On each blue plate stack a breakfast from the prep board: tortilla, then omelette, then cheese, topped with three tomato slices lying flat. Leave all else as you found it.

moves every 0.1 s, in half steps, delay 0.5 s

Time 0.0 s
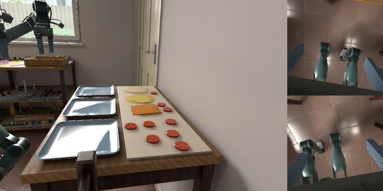C518 R364523413501600500509500400110e331479347 L373521487500600500508500400110e330480549

hold
B502499500
B507495499
B514490499
B521485498
B528480498
B534476497
B539472496
B544469496
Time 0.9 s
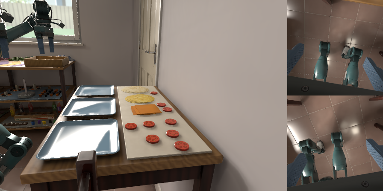C518 R367522412501600500508500400110e334479345 L376521485501600500508500400110e333480547

B548467496
B551465496
B552463495
B553462495
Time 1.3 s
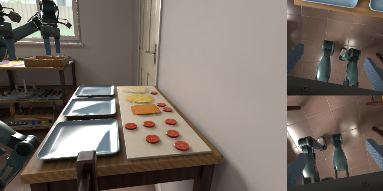C518 R383522400501600500507500400110e347479336 L393521474501600500507500400110e348480538

B554462495
B553462495
B551463495
B549465496
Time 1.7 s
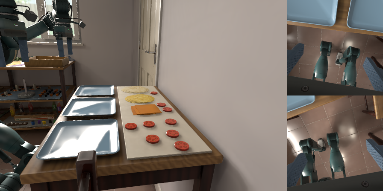C518 R403523388501600500506500400110e368479322 L413521461500600500506500400110e372480524

B546468496
B541472497
B536475497
B530479497
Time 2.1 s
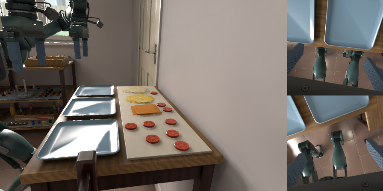C518 R426523371500600500505500400110e390479306 L437521444500600500504500400110e397480508

B524483497
B517488498
B510493500
hold
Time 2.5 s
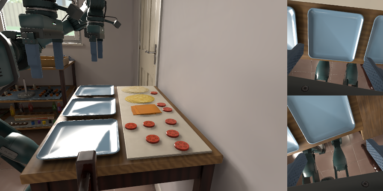C518 R444523359500600500504500400110e408479294 L456521432500600500503500400110e417480495

hold
hold
hold
hold
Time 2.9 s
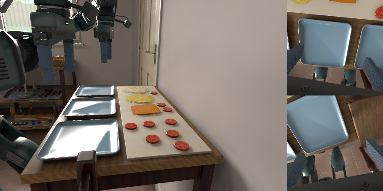C518 R452523353500600500503500400110e415479288 L465521426500600500503500400110e425480490

R501500486 L502508516500508500479
R503500470 L504518535500518500460
R508500445 L509534563500530500460
R512500423 L513546586500542500460
R514500411e462530456 L514552598500548500460e469544565
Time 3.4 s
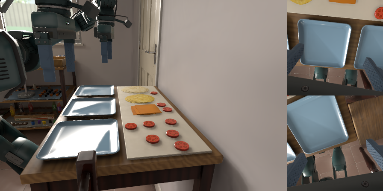C518 R452523353500600500503500400110e415479288 L464521426500600500503500400110e425480490

R511500413e464528462 L513554600500550498460
R509500433e473522473 L513554602502550498460
R506500458500500502500 L515554602502550500460
R504500480 L515554602502550500500
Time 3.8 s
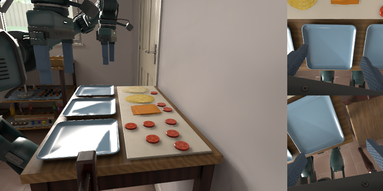C518 R453523342501600500503500400110e411483282 L466528438500600500482500402082e422486499

L515554602500552498500
L515554600500552498500
L513554600502552500500e465528528
L513554600502550500500e469522523
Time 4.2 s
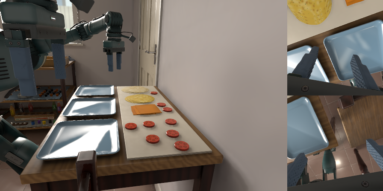C518 R455523328500600500503500400110e405488276 L469538457501600500452501412051e415496512

L515552602502550498500
L515552600502550498500
L514550594502548498500
L510538572500538500500
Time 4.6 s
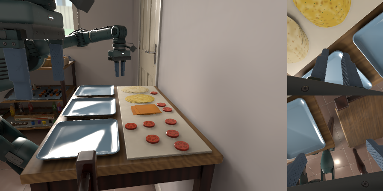C518 R455523327500600500503500400110e405489275 L473549479502600500423501436024e407504519

L505524547500524500500
L504510523502512498500
hold
hold
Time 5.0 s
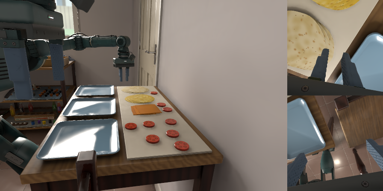C518 R455523327500600500503500400110e405488275 L476561500502600500405502468024e402509523

L500500498500500500500
hold
L502508496
L507520493
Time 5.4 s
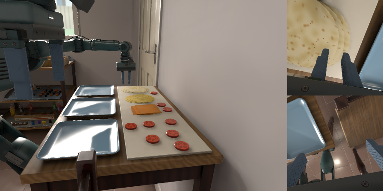C518 R455523327500600500503500400110e405488275 L478565509502600501401502483024e401510523

L507536491
L507546491
L503538494
L500524498
L500510500
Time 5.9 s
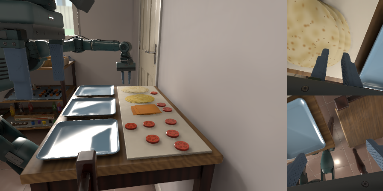C518 R455523327500600500503500400110e405488275 L478566508502600501401503483024e402511523

R500500500
hold
hold
L502506500500500502488
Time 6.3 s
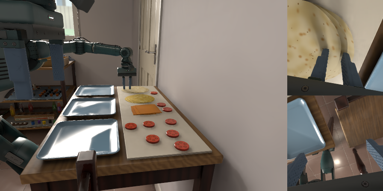C518 R455523327500600500503500400110e405488275 L479574507503600501401503483024e403513522

L506504501500500502476
L508504503e513494493
L506504503
L506506501
L506506501
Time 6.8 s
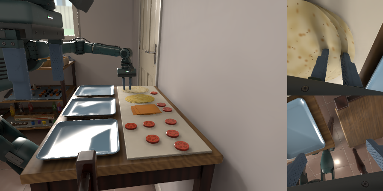C518 R455523327500600500503500400110e405488275 L479574507503600501402503483019e404513522

L504506502500500502500
L502504502
L502494502
L506480503
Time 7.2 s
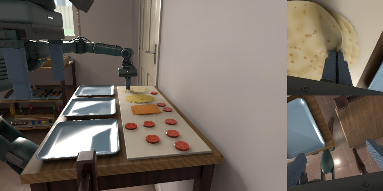C518 R455523327500600500503500400110e405489275 L481574507503600501402503483002e405512521

L514458501
L522436502500500502500
L526422505
L526416505498500504500
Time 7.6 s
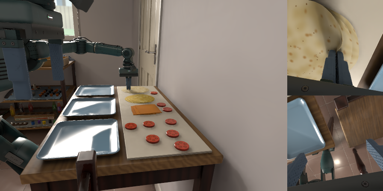C518 R455523327500600500503500400110e405489275 L481573507502600501402502483002e406512521

L518412504e527462477
L512412501e516460480
L506416501e512464483
L502426500
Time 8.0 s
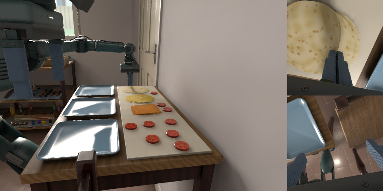C518 R455523327500600500503500400110e405489275 L485563508501600500402501483002e410509518

L500446500
L500466500
L500484500
hold
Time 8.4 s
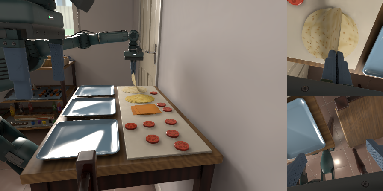C518 R455522327500600500503500400110e405488275 L488545508500600500401500483002e414501514

L500500500
hold
hold
hold
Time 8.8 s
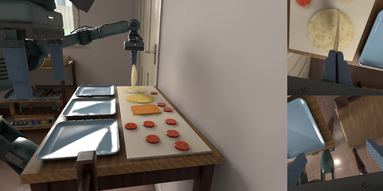C518 R455523327500600500503500400110e405488275 L488534508500600500401499483002e415498512

hold
hold
L499500492
L498500480
